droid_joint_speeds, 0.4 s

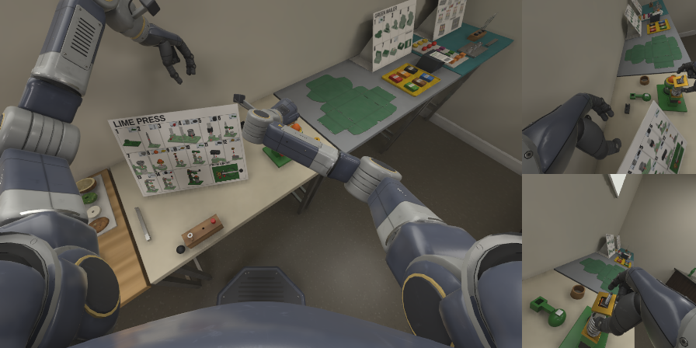R joints 7 58 -72 76 -9 -96 105, 638 -70 223, 49 -6 -87, 61 -69 39, 38, tips 15 11 125, 15 83 125, 6 44 74, -10 40 66, -22 39 60. L joints 33 87 -55 48 81 -83 -5, 662 230 366, -15 -19 -97, -93 36 8, 42, tips 15 -19 124, 24 -75 125, 6 -75 125, -10 -41 66, -22 -39 60. Torso joints 673. Base. Head 0 58. Camera 104 1 699, 53 0 -85, 0 -100 0

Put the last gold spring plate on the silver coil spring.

[0.00, 0.00, 0.00, -0.01, 0.00, 0.01, 0.00, 0.68, 0.000, 0.013, 0.000, 0.000, -0.013, 0.000, 0.000, 0.000, 0.000, 0.000, 0.000, 0.000, 0.000, 0.000, 0.000, 0.00, 0.00, 0.00, 0.00, 0.00, 0.00, 0.00, 0.57, 0.000, 0.000, 0.000, 0.000, 0.000, 0.000, 0.000, 0.000, 0.000, 0.000, 0.000, 0.000, 0.000, 0.000, 0.000, 0.000, 0.000, 0.000, 0.000, 0.00, 0.00]
